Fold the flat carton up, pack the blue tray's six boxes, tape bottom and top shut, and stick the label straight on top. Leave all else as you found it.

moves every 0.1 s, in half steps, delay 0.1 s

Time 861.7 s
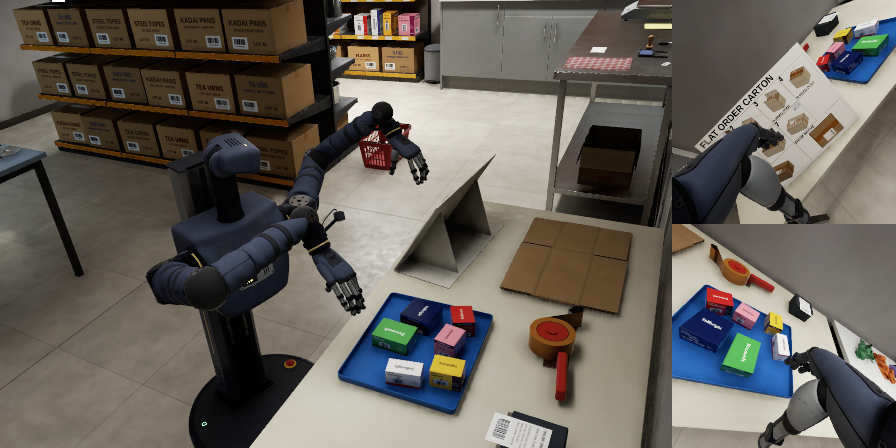C529 R484717535500600500569500428096t515488623i521606624m504606625r487607622l472604602e413672492 L538700671500600500431500573096t515512623i521394624m504394625r487393622l472396602e462697712

hold
R500496500 L500496500
R500488500e500488500 L500488500e500488500
R500478500e500476500 L500478500e500478500
R498468501e500466500 L498468501e498466501
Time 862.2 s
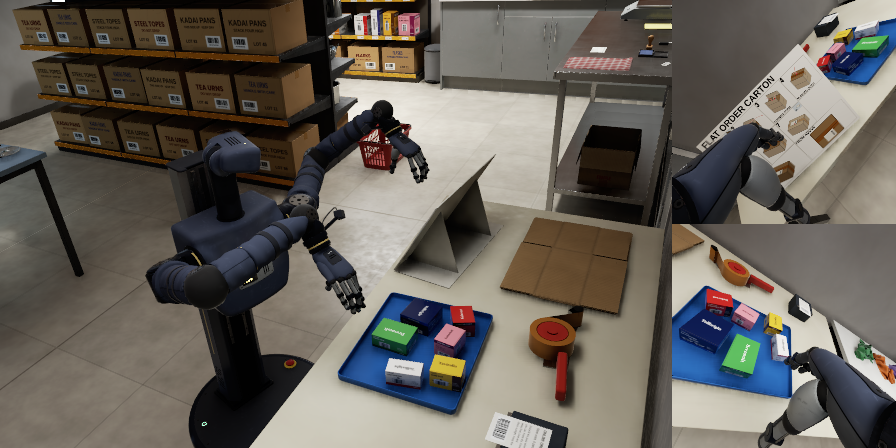C529 R484714535500600500569500428096t515488623i521606624m504606625r487607622l472604602e413669492 L538697671500600500431500572096t515512623i521394624m504394625r487393622l472396602e463694711

R498458501e500460500 L497458499e500460500
R500448500e498454501 L499448498e504454499
R499450498e498456501 L500450500e504456499
R500458500e500460500 L500458500e502458499
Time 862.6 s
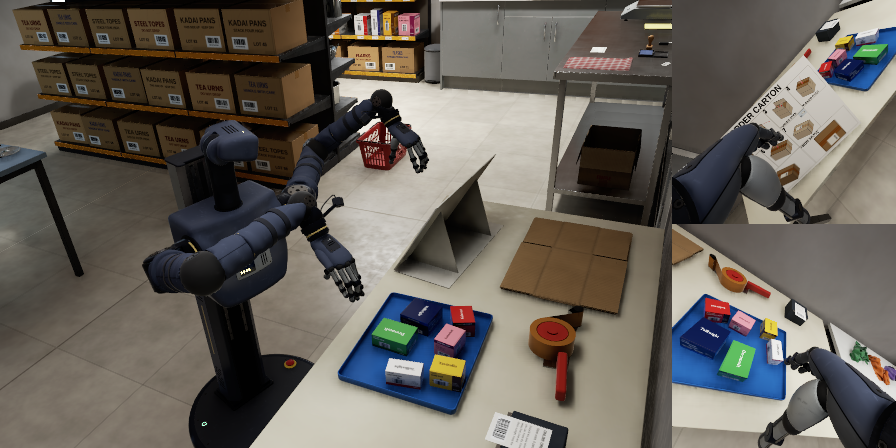C529 R484704535500600500569500428096t515488623i521606624m504606625r487607622l472604602e413660492 L537687671500600500431500573096t515512623i521394624m504394625r487393622l472396602e463685711

R500460500e500460500 L500460500e500460500
R500460500e500460500 L500458500e500460500
R500460500e500460500 L500460500e500460500
R500460500e500460500 L500460500e500460500
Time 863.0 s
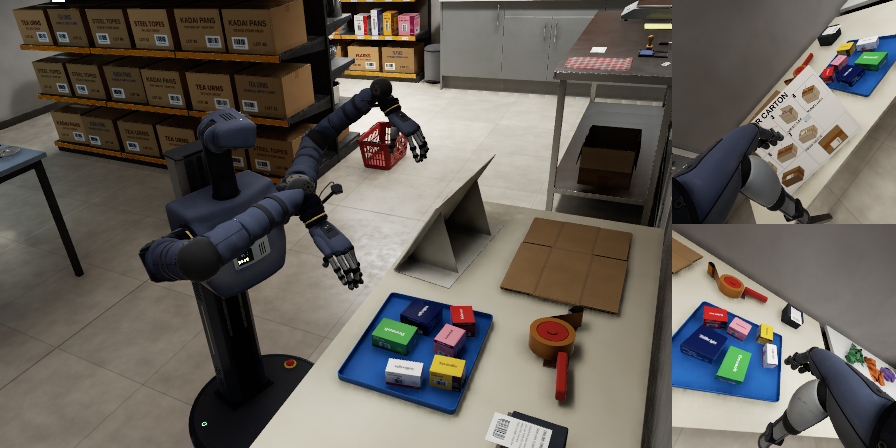C529 R484695535500600500569500428096t515488623i521606624m504606625r487607622l472604602e413651492 L538678671500600500431500573096t515512623i521394624m504394625r487393622l472396602e463676711

R500462500e500460500 L500460500e498460501
R500460500e500460500 L500458500e500460500
R500460500e500462500 L500462500e500462500
R498462501e500464500 L500464500e498464501
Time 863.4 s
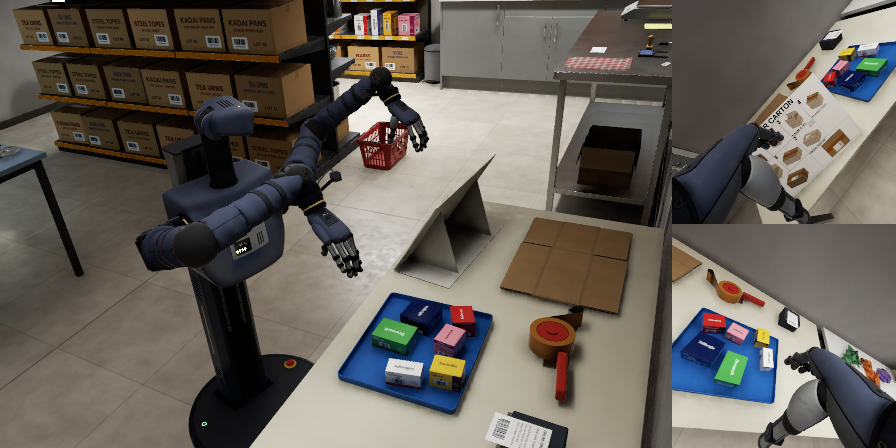C529 R484686535500600500569500428096t515488623i521606624m504606625r487607622l472604602e413643492 L538670671500600500431500573096t515512623i521394624m504394625r487393622l472396602e463668711

R498466501e499464498 L498466501e498464501
R499464498e499462498 L497462499e498462501
R499460498e500460500 L499458498e500460500
R500460500e500460500 L500460500e500460500
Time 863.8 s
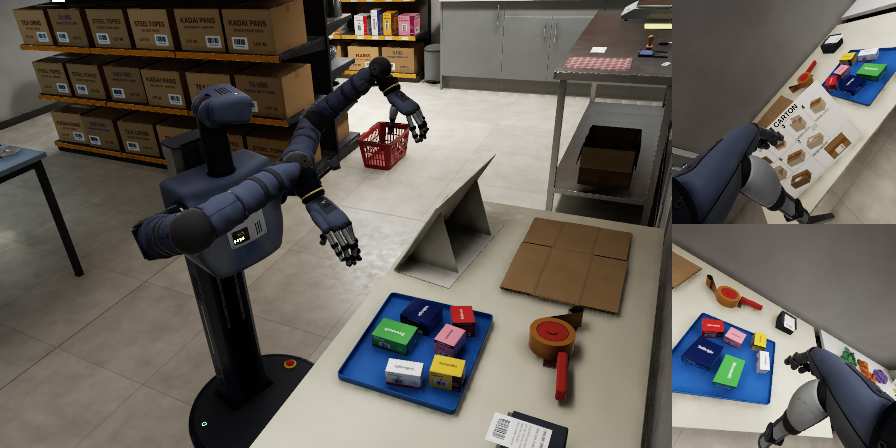C529 R484678535500600500569500428096t515488623i521606624m504606625r487607622l472604602e413634492 L537661671500600500431500572096t515512623i521394624m504394625r487393622l472396602e463659711

R500458500e500460500 L500460500e500460500
R500460500e500460500 L500460500e500460500
R500462500e500460500 L500460500e500460500
R500466500e502462499 L500466500e498464501
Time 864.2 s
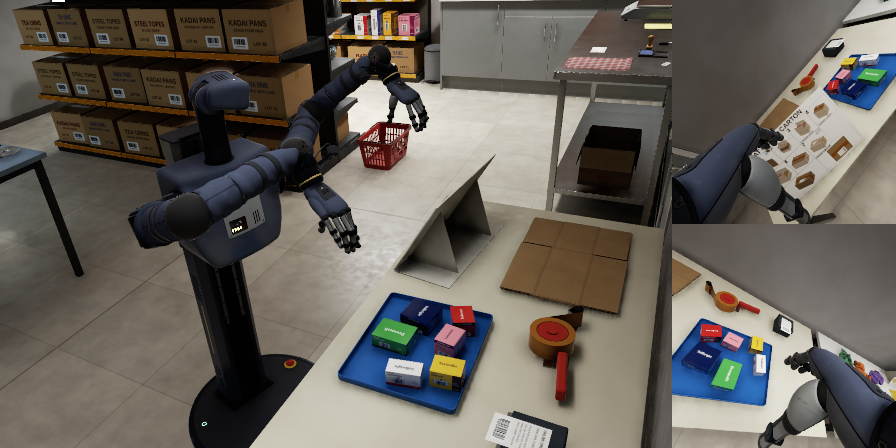C529 R484669535500600500569500428096t515488623i521606624m504606625r487607622l472604602e413626492 L538653671500600500431500573096t515512623i521394624m504394625r487393622l472396602e463651711

R500474500e501468497 L500476500e494470502
R500488500 L500486500
hold
hold
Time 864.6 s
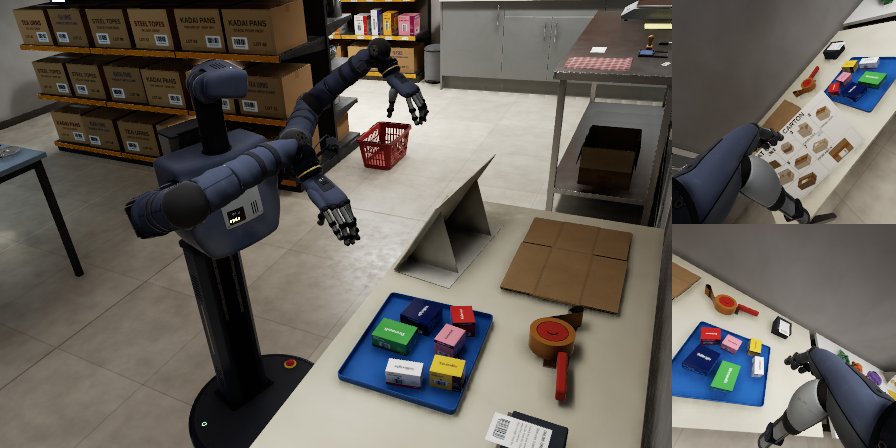C529 R484666535500600500569500428096t515488623i521606624m504606625r487607622l472604602e413622492 L538650671500600500431500572096t515512623i521394624m504394625r487393622l472396602e462647712

hold
hold
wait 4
R498500501
R498502505506500500500
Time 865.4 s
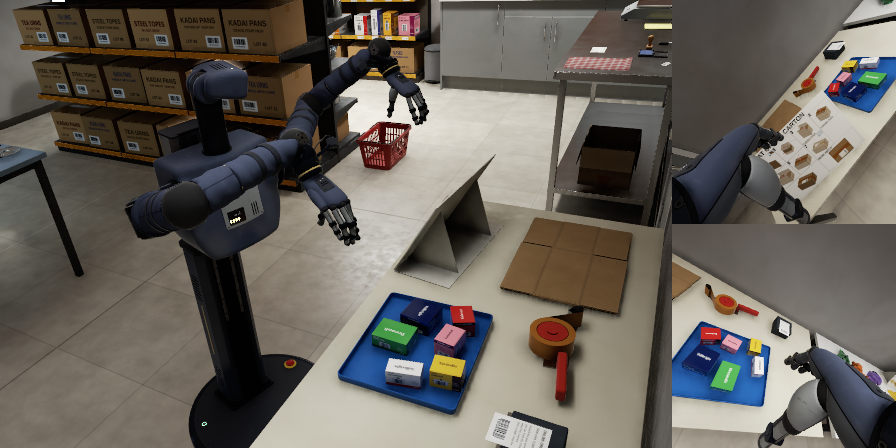C529 R484666535500600500569500428096t515488623i521606624m504606625r487607622l472604602e413622492 L538649671500600500431500573096t515512623i521394624m504394625r487393622l472396602e463646711

R497508514517502500500
R496516525529502498500e494520483
R493520534540504498500e490528478
R490518544553506500500e486540473
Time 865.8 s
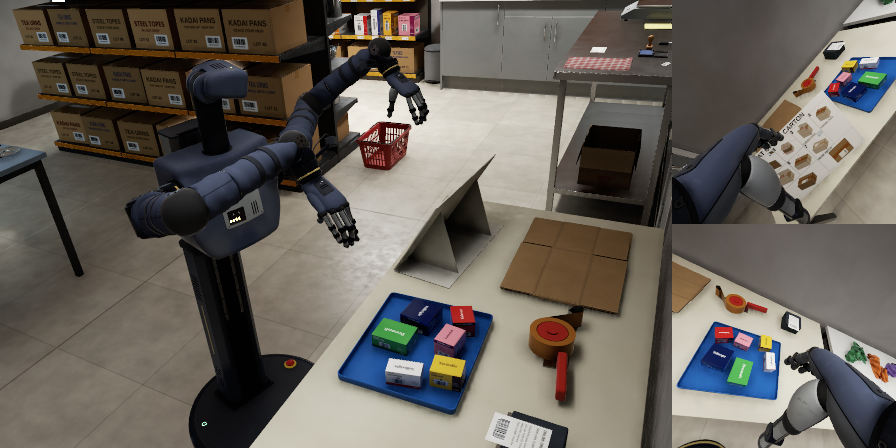C529 R483669541501598520568514428096t515488623i521606624m504606625r487607622l472604602e412626489 L538649671500600500431500573096t515512623i521394624m504394625r487393622l472396602e462646712

R486514554565508502500e482552468
R482504562575514502500e477558466
R481490564587520505500e472570463
R479472561594524508500e466580464
